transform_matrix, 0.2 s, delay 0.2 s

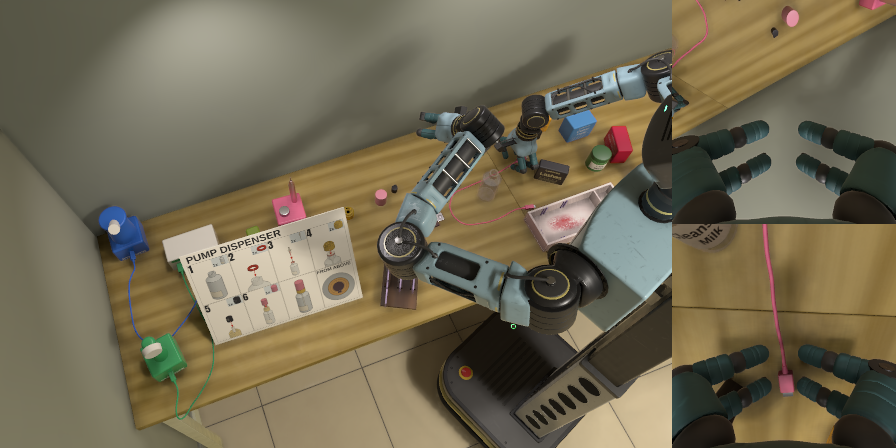R 433 -267 7, -2 6 -100, 95 -32 -4, 24, tips 19 -20 109, 19 20 109, -19 20 109, -19 -20 109. L 533 3 315, 60 -16 -78, 63 70 34, 24, tips 19 20 109, 19 -21 110, -19 -20 109, -19 20 109. Base. Camera 33 720 1472, 36 -29 -89, -66 -75 -3
right matrix: 0.318 0.948 -0.024 0.433 0.947 -0.316 0.056 -0.267 0.046 -0.040 -0.998 0.007; gripper: 0.024; thumb: 0.019 -0.020 0.109; index: 0.019 0.020 0.109; middle: -0.019 0.020 0.109; ring: -0.019 -0.020 0.109
left matrix: -0.492 0.631 0.600 0.533 0.701 0.696 -0.157 0.003 -0.517 0.343 -0.784 0.315; gripper: 0.024; thumb: 0.019 0.020 0.109; index: 0.019 -0.021 0.110; middle: -0.019 -0.020 0.109; ring: -0.019 0.020 0.109
base: 0.000 0.000 0.000

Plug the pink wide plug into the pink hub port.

right matrix: 0.320 0.947 -0.021 0.432 0.946 -0.318 0.055 -0.267 0.046 -0.037 -0.998 -0.007; gripper: 0.025; thumb: 0.019 -0.020 0.110
left index: 0.019 -0.021 0.109
